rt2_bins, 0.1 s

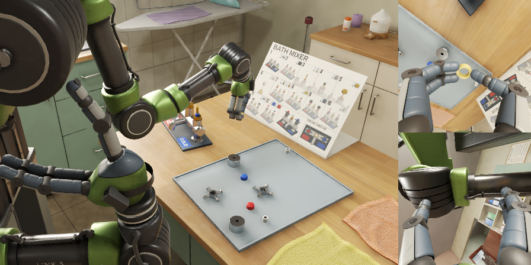R 76 -220 1404, -72 3 69, -69 2 -72, 126, tips 0 -75 146, 12 74 147, -12 74 147. L 482 475 1008, 1 -1 -100, 54 84 0, 18, tips 0 18 129, 12 -17 131, -12 -17 130. Base. Camera 220 -660 1666, 10 84 -53, 99 -11 0

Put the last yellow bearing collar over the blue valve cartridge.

0 128 128 128 128 128 128 0 128 128 128 128 128 128 128 128 128 114 138 134 128 129 133 248 128 128 128 128 128 128 128 128 128 128 128 128
